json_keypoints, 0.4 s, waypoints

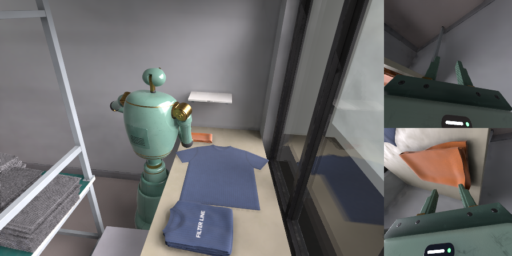R 421 -81 891, 55 -38 -75, -17 82 -54, 50. L 353 206 834, 37 -20 -91, 48 88 0, 39. Base. Camera -1191 -948 1877, 79 40 -47, 46 -89 1
{"right": {"points": [355.4, -35.5, 980.1, 426.8, -110.1, 909.7, 415.2, -52.5, 871.7]}, "left": {"points": [308.2, 229.7, 943.3, 366.8, 231.6, 834.5, 338.4, 179.9, 834.3]}, "base": [0.0, 0.0, 0.000]}

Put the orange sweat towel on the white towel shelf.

{"right": {"points": [366.0, -76.6, 989.6, 438.6, -132.5, 902.3, 418.9, -59.6, 875.9]}, "left": {"points": [308.3, 229.5, 943.3, 366.9, 231.4, 834.5, 338.4, 179.8, 834.3]}, "base": [-0.1, -0.1, 0.000]}
